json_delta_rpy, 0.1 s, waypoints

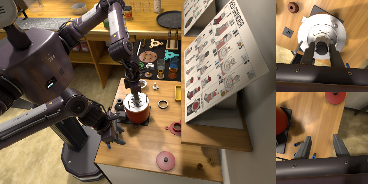R 538 -105 196, 32 20 -93, 53 -85 0, 47. L 495 128 187, 0 0 -100, 59 -81 0, 32. Base. Camera 777 -353 856, -32 57 -76, 91 41 -7

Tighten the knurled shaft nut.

{"right": {"position": {"x": -0.3, "y": -0.6, "z": -0.1}}, "left": {"position": {"x": -0.1, "y": -0.2, "z": 0.2}, "rotation": {"roll": 0.0, "pitch": 0.1, "yaw": 27.3}}, "base": {"forward": -0.1, "left": 0.1, "turn_left": 0.0}}
